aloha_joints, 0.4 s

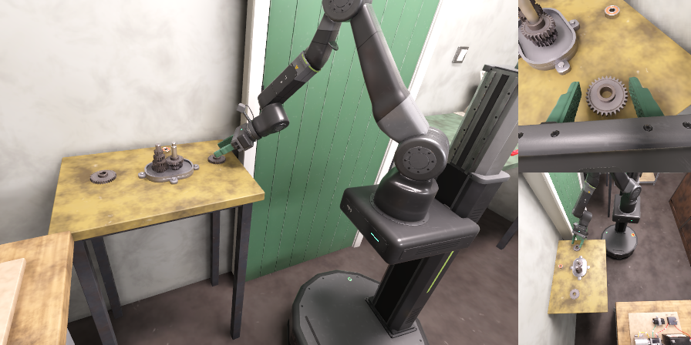R joints 51 48 92 111 26 48, 520 -385 47, 75 -29 -59, -36 -93 0, 60. Torso joints 470. Base. Camera 697 499 508, -30 -80 -52, -95 30 9
[0.886, 0.835, 1.609, 1.945, 0.446, 0.838, 0.55, 0.470, 0.000, 0.000, 0.000]

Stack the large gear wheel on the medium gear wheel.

[0.884, 0.894, 1.586, 2.026, 0.459, 0.746, 0.38, 0.471, 0.000, 0.000, 0.000]
